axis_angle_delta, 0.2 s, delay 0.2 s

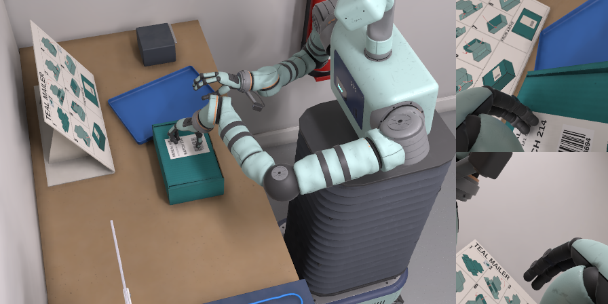R 445 -227 969, 90 -6 -44, 44 -3 90, 39, tips 12 13 105, 18 65 105, 4 66 106. L 515 -125 887, 1 0 -100, -81 59 0, 50, tips 12 -8 105, 18 -70 105, 3 -71 105. Base. Camera 792 1074 2307, -20 -61 -77, -96 29 2

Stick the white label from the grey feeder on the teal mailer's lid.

right position: 0.0 0.0 0.0; rotation: -0.30 -0.24 -0.92 0.4; gripper: 3.9; thumb: 0.0 0.0 0.0; index: 0.0 0.0 0.0; middle: 0.0 0.0 0.0
left position: 0.0 0.2 1.2; rotation: 0.04 0.44 -0.90 0.1; gripper: 5.0; thumb: 0.0 0.0 0.0; index: 0.0 -0.1 0.0; middle: 0.0 0.0 0.0
base: 0.0 0.0 0.0
